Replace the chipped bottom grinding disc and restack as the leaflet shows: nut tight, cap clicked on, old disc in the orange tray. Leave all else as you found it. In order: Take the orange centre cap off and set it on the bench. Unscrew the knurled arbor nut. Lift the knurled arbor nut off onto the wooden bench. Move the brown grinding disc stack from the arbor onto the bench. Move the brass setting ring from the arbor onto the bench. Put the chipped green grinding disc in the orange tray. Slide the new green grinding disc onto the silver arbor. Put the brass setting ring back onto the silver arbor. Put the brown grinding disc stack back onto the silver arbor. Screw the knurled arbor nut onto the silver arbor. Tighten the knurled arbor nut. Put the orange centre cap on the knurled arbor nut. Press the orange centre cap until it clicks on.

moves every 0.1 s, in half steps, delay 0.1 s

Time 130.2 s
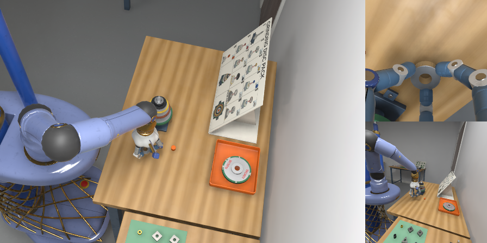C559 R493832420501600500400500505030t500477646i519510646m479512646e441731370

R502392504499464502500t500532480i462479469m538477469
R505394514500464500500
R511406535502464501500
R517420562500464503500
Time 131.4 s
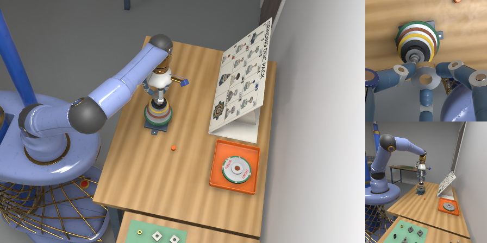C559 R503798458500600499426499433030t500478645i519511646m479512646e458730390

R503520510503480500500
hold
hold
hold
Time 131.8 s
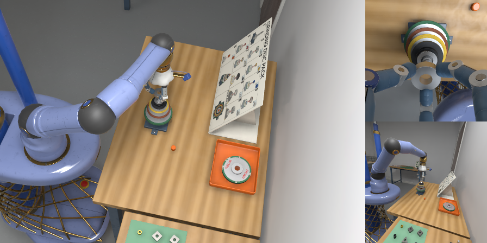C559 R504801461500600500437500422030t500478645i519511646m479512646e462733391

R502508497
R504520495
R504526495
R501526498
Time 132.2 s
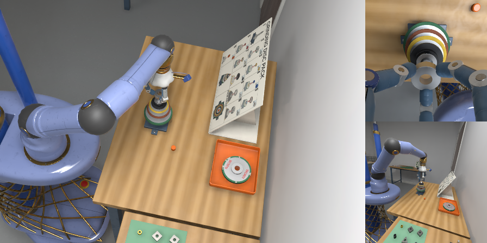C559 R504803461500600500437500422030t500478645i519511646m479512646e462734391

R500522500
R498516499t500531481i463477468m539477468
R498508499e507508498
R500502500
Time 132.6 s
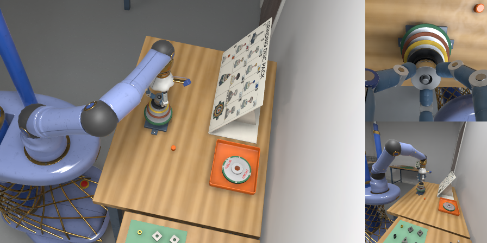C559 R504808460500600500437500422030t500478645i519511646m479512646e464735390

hold
hold
R501500498500524500500
R501500498500552500500
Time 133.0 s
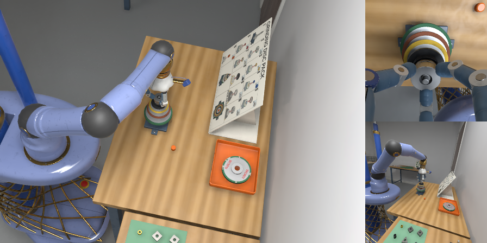C559 R504809461500600500437500422030t500478645i519511645m479512646e464736390

R501500498500578500500
R501500498500596500500
R501500498498604499500
R503500500498608499500t500531482i462479469m538476468
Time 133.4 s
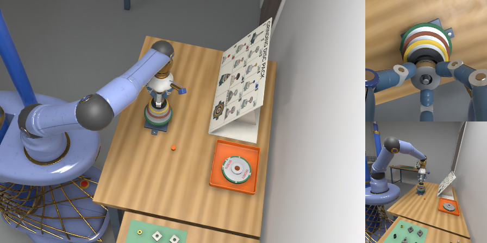C559 R504809461500600501407500464030t500478645i519510645m480513646e460730394

R503500500500608500500
R503500500500606500500e477474528
R503500500500606500500
R504500498500608500500
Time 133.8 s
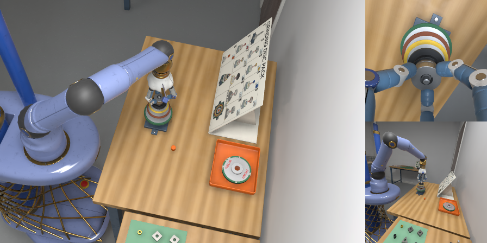C559 R504809461500600500409500541030t500478645i520511646m480513645e454723400

R504500498500608500500i461479468m537474468
R504500498498608499500
R504500498498608499500
R504500498500608500500
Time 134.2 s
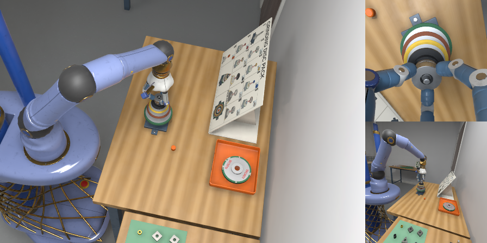C559 R504809461500600500465500594030t500478645i520511646m480514645e449718407

R504500498500606500500
R505500496498606499500e487492521
R505500496498608499500
R505500496500608500500i460481468m535474469
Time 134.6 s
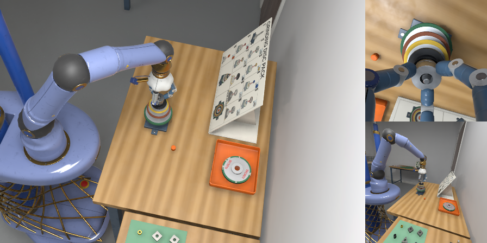C559 R504809461500600500542500591030t500478645i521510646m481513645e446715413

R505500496500606500500
R504500495498606499500
R504500495498608499500
R504500495498608499500
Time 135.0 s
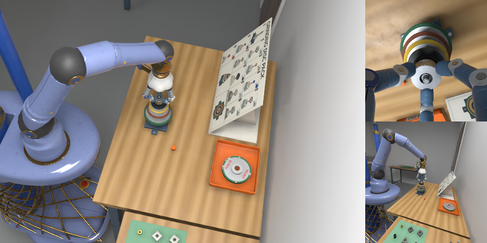C559 R504809461500600500594500535030t500477645i520510646m481512645e443714418

R504500495500606500500
R505500494500608500500
R504500495498608499500
R502500494498606499500
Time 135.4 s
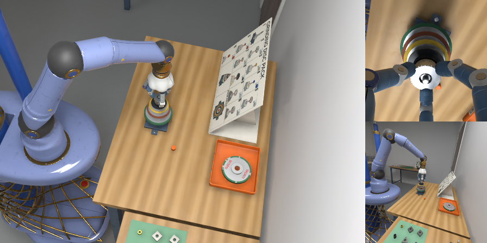C559 R504809461499600501591501458030t500477646i520510645m480511645e441713422

R502500494498606499500
R502500494498608499500e497498508
R502500494498606499500i461482470
R502500494500606500500
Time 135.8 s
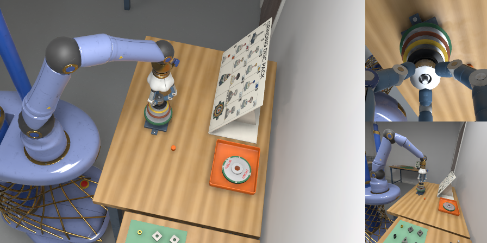C559 R504809461500600500534500406030t500477646i519510645m479511645e440712424

R501500496500608500500
R501500496498608499500
R501500496497608500500
R501500498499602502500t500532481i465480471m540478469
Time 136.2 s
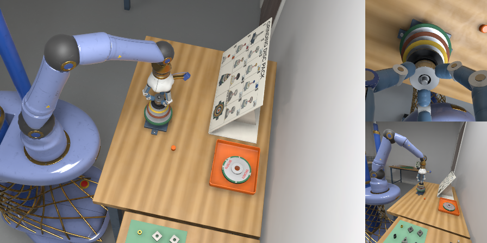C559 R504809461500600501449501414030t500477646i516512645m477509645e438712427

R501502498500578500500
R501502498498552499500e486500537
R501502498497538500500i466477471m541479468e477502562
R501500498498526499500e480504555
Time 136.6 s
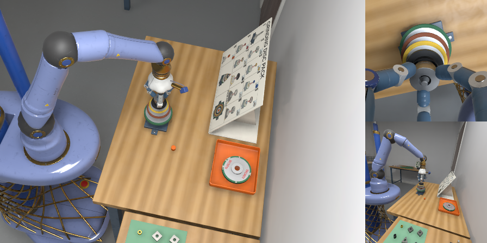C559 R504809461500600501413500451030t500477645i516513645m476510646e435712434

hold
R503500500
hold
Rt499529484i468479475m538481473
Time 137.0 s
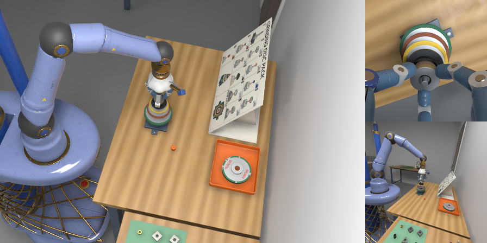C559 R504809461500600501409500458030t500477645i517512645m477510646e434712437

Rt500514494i484489491m519490491
R503500500500494500500t500499500i499500500m500499500
R501500498500484500500i501500500m499500500
R501502498500474500500t500498500i501500500m499500500
R501502498500454500500t500498500i502500500m500501500
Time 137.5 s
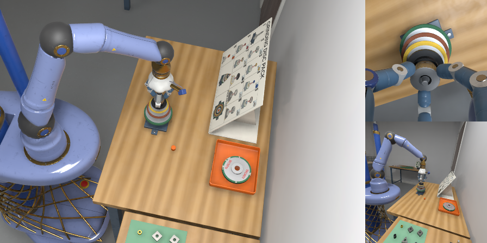C559 R504809460500600501412500452035t500475646i518514646m474511646e434712437

R500502500500434500500t500497500i503501500m499502500
R500500500500414500500t500497499i503501499
R500500500500400500500m499501499
R500500500500392500500t500499500i504501500m500501500
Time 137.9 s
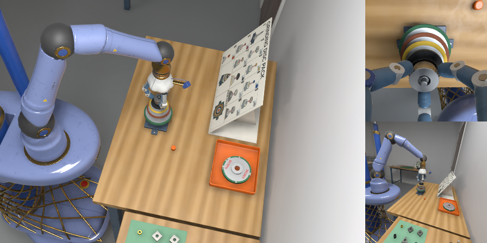C559 R504809460500600500449500414040t500472645i521514645m473513646e435712435

R500500500500390500500t500498501i505501501m500502500
R500498500500392500500i504501501
R500498500500392500500t500499501
R500500500500392500500
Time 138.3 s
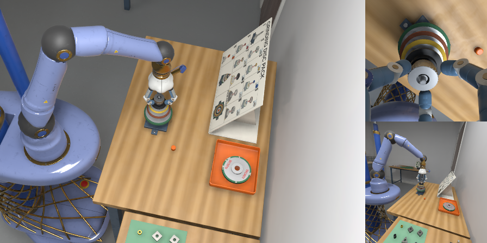C559 R504809460500600500517500402044t500470646i525515646m473514646e436712434

R500500500500390500500
R500500500502392501500i501500500
R500500500502392501500
R501500498500392500500t500499500
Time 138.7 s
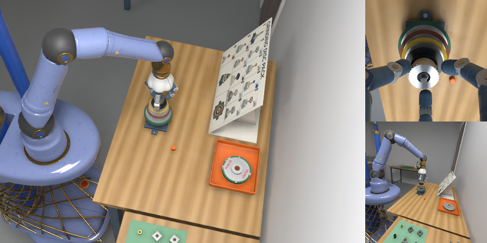C559 R504809461500600500583500445045t500470646i526515646m473515646e437712431

R500500500500390500500
R500500500500390500500
R500500500500392500500m500501500
R498500499499390502500
